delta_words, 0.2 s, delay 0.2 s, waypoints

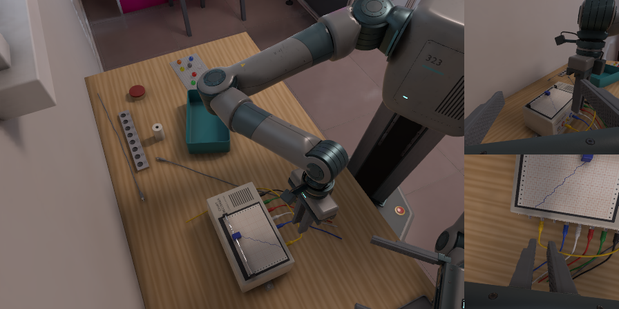R 173 809 308, -4 99 -13, -41 10 91, 19. L 267 660 150, -89 16 42, 41 -6 91, 128. Base. Camera 948, -1 84 55, 100 1 0

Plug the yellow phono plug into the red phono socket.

R right 27 up 42 away 20 tipleft 11 L right 0 B500500500
